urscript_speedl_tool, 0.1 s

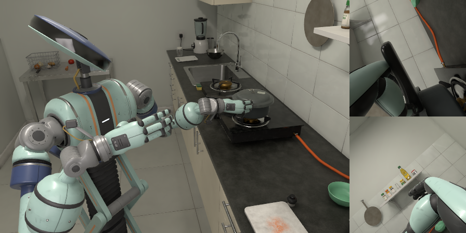R -85 341 686, 45 4 89, 85 -32 -42, 96, tips 15 -12 123, 21 106 124, 4 106 125, -13 107 122. L 307 585 1254, 61 20 77, -79 8 61, 28, tips 17 -26 124, 22 -69 125, 5 -69 125, -12 -64 122. Camera 815, -2 45 90, 100 5 0

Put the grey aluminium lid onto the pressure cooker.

speedl(in_tool([0.000, 0.000, 0.000, 0.00, 0.00, 0.00]), a=5) # right
rq_move(0) # right
set_thumb([0.000, 0.000, 0.000]) # right
set_index([0.000, 0.000, 0.000]) # right
set_middle([0.000, 0.000, 0.000]) # right
set_ring([0.000, 0.000, 0.000]) # right
speedl(in_tool([0.000, 0.000, 0.000, 0.05, 0.03, -0.01]), a=5) # left
rq_move(221) # left
set_thumb([0.000, 0.000, 0.000]) # left
set_index([0.000, 0.000, 0.000]) # left
set_middle([0.000, 0.000, 0.000]) # left
set_ring([0.000, 0.000, 0.000]) # left
